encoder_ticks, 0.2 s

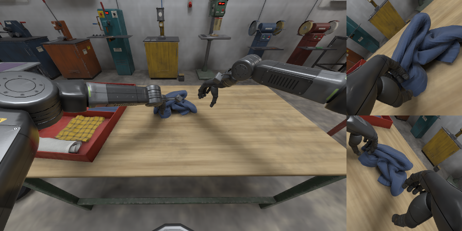R joints 120 40 -107 82 101 -49 12, 642 -169 947, 2 7 -100, 87 50 5, 62, tips 15 8 124, 21 86 125, 4 86 125, -13 86 122, -28 88 109. L joints 115 17 -119 80 62 -50 79, 676 53 854, 14 -1 -99, -99 4 -14, 23, tips 15 -28 124, 21 -66 125, 4 -66 125, -13 -67 122, -28 -68 109. Torso joints 184. Base. Camera 166 -2 1273, 74 -1 -67, -1 -100 0
3408,2508,827,2979,3193,1494,2182,62,15,8,124,21,86,125,4,86,125,-13,86,122,-28,88,109,3358,2236,692,2956,2755,1479,2951,23,15,-28,124,21,-66,125,4,-66,125,-13,-67,122,-28,-68,109,184,0,0,2048

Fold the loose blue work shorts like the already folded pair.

3408,2508,827,2980,3193,1494,2183,62,15,8,124,21,86,125,4,86,125,-13,86,122,-27,88,109,3330,2216,698,2899,2799,1486,2896,24,15,-28,124,21,-66,125,4,-67,125,-13,-67,122,-28,-69,109,184,0,0,2048
